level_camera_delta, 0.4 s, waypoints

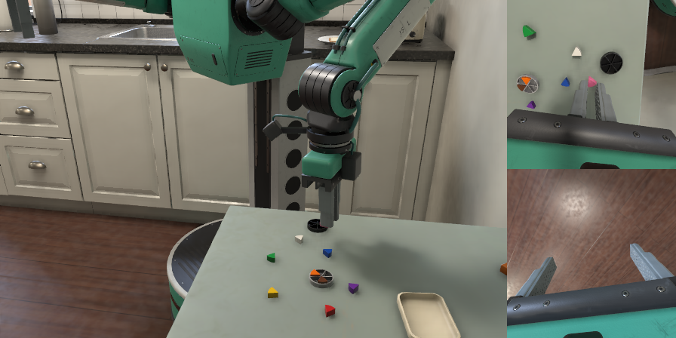R -484 117 975, 0 100 0, 56 0 -83, 110. L 120 373 631, 5 100 -1, 50 -2 86, 12. Camera 418, 0 41 91, 100 1 0

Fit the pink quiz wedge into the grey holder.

R500500499 L491500420503453487499
